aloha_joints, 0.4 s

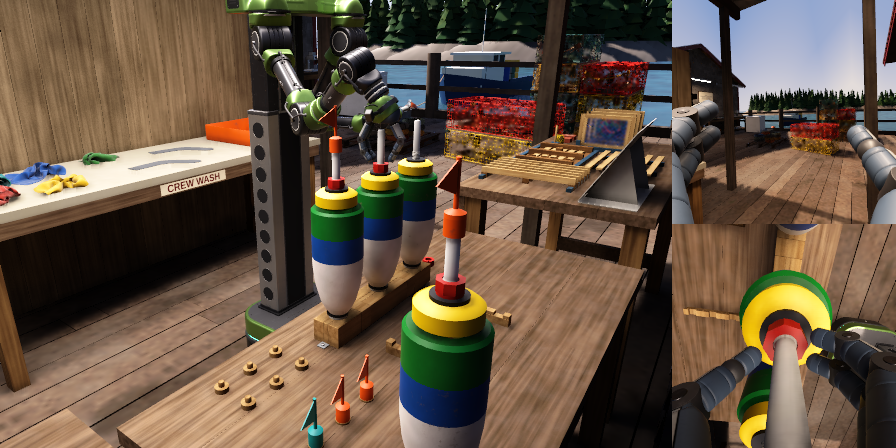R joints 25 49 77 24 -92 150, 702 -457 442, 0 1 -100, -97 -24 0, 38, tips 0 -27 144, 12 30 147, -12 26 146. L joints 0 -42 135 -102 -74 161, 177 439 471, -39 84 38, 88 46 -12, 108, tips 0 63 145, 12 -62 147, -12 -62 146. Torso joints 677. Base. Camera 1429 -1552 726, -59 73 -34, 78 62 -1
[-0.005, -0.737, 2.354, -1.783, -1.297, 2.802, 0.85, 0.000, 0.063, 0.145, 0.012, -0.062, 0.147, -0.012, -0.062, 0.146, 0.431, 0.847, 1.341, 0.419, -1.609, 2.610, 0.30, 0.000, -0.027, 0.144, 0.012, 0.030, 0.147, -0.012, 0.026, 0.146, 0.677, 0.000, 0.000, 0.000]

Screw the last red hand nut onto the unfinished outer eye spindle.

[-0.005, -0.737, 2.354, -1.783, -1.297, 2.803, 0.86, 0.000, 0.064, 0.145, 0.012, -0.062, 0.146, -0.012, -0.062, 0.146, 0.425, 0.983, 1.351, 0.421, -1.741, 2.675, 0.42, 0.000, -0.037, 0.145, 0.012, 0.036, 0.146, -0.012, 0.037, 0.146, 0.677, 0.000, 0.000, 0.000]
